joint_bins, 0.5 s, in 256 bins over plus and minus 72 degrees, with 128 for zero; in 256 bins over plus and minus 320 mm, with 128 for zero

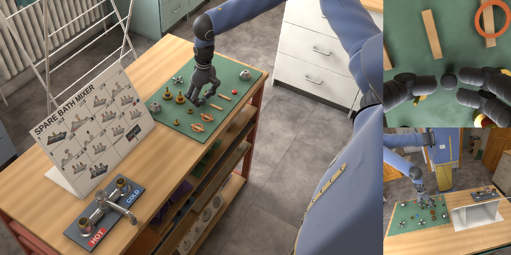R joints 110 52 -124 107 -69 6 75, 719 -383 28, -1 0 -100, 37 93 0, 23, tips 0 -24 158, 15 22 160, -15 23 160. Torso joints 688. Base. Camera 175 694 1192, 33 -58 -74, -88 -48 -1

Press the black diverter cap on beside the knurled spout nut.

128 128 128 128 128 128 128 14 128 131 128 128 124 128 128 124 128 128 128 128 128
